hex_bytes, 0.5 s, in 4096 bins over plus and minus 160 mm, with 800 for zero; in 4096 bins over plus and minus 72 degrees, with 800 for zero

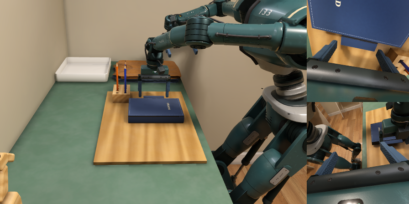R 140 349 1287, 23 46 -86, -97 8 -22, 110. L 16 496 1157, -1 100 0, -100 -1 -6, 102. Base. Camera 545, 1 42 91, 100 -3 0

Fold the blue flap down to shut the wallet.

8008008008008008000007F378778880080080011A800800800
